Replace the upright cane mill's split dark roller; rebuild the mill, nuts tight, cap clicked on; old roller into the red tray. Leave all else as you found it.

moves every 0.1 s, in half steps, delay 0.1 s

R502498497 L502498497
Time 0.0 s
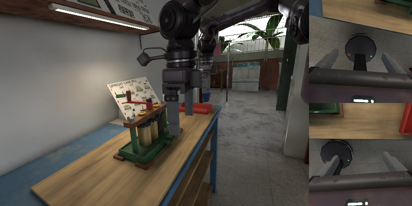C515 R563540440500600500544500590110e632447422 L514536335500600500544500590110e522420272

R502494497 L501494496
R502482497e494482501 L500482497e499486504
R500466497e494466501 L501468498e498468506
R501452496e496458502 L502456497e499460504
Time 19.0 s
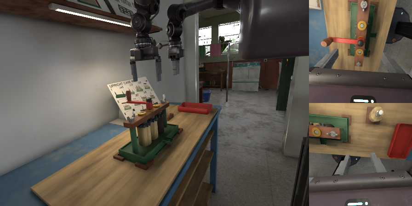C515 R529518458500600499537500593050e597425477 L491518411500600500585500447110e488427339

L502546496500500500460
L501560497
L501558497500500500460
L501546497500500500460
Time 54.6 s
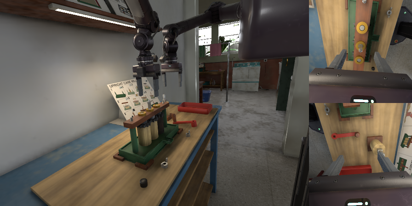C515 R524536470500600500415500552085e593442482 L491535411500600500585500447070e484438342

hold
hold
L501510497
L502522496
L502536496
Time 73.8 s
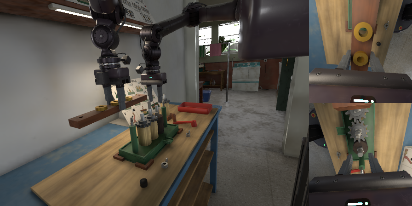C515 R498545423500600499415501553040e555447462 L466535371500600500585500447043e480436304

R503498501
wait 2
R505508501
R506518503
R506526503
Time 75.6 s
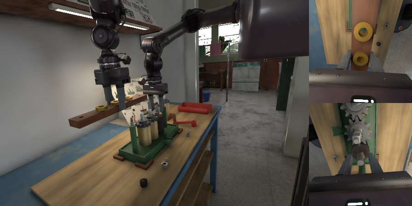C515 R499556423500600500415500553040e553454462 L466534371500600500585500447043e480436304

hold
hold
hold
hold
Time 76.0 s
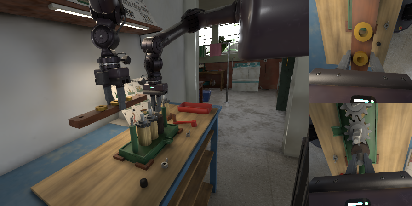C515 R499556423500600500415500553016e553454462 L466534371500600500585500447043e480436304

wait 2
R505496504497500502500
R509496507495500503500
R509492507493500504500
R509488507493500504500
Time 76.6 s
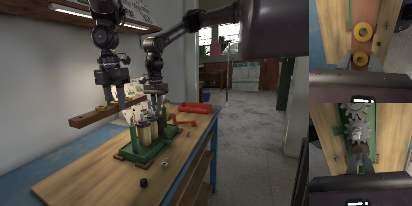C515 R499556424498600496415500552016e556454465 L466535371500600500585500447043e480436304

R505480504
R504474500e498482497
R504472500
R504470500
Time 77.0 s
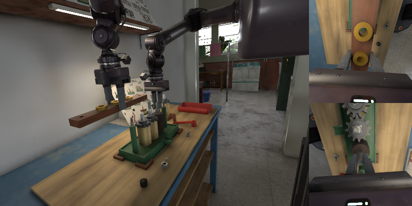C515 R500553425497600495415500553016e558452466 L466534371500600500585500447043e480436304

R505466504
R506464506
R509468507
R507472505
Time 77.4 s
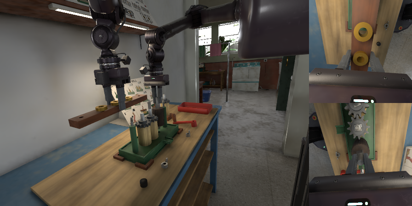C515 R500546426497600495415500552016e559448467 L466535371500600500585500447043e480436304

R504482502
R503492501
hold
hold
R515494494
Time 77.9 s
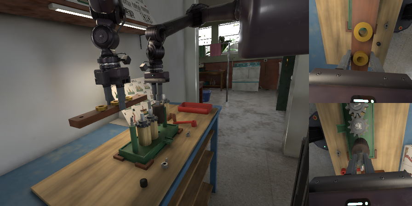C515 R501544426497600495415500553016e561447468 L466535371500600500585500447043e480436304

R529492483502500499500
R550490471505500497500
R566490462507500496500
R562488468505498497500e501494497
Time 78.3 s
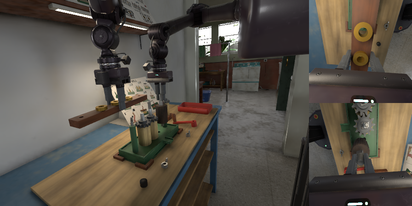C515 R508543422498600498415500553016e561446468 L466535371500600500585500447043e480436304

R549488485503498498500e508490502
R539490507504492500500e512488505
R535490524507484500500
R537488548511476503500
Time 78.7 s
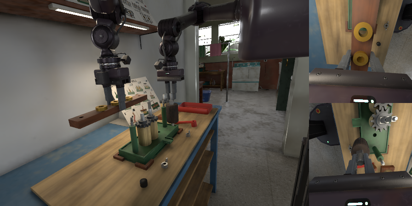C515 R518541420499600502412498548016e564443470 L466534371500600500585500447043e480436304

R543484570514470504500
R547482577515468503500
R547482577516466504500e561482525
R545482578516466504500e571480526
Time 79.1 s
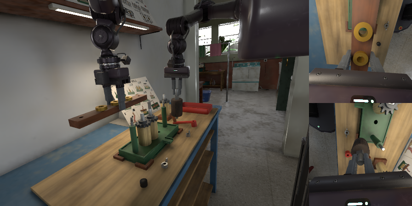C515 R526539433496599511405493530016e574441475 L466535371500600500585500447043e480436304

R543482577516468504500
R543486577515468503500
R543490577515466503500
R543494577516466504500
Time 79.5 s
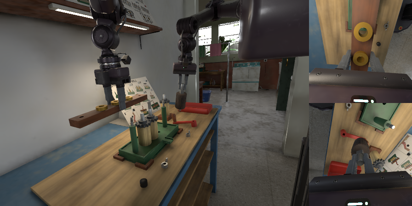C515 R535536450489597520401488503016e592439481 L466534371500600500585500447043e480436304

R542498575518466503500
R539502575518466503500
R536506574516466504500e621564494
R536510574516466504500e630576480
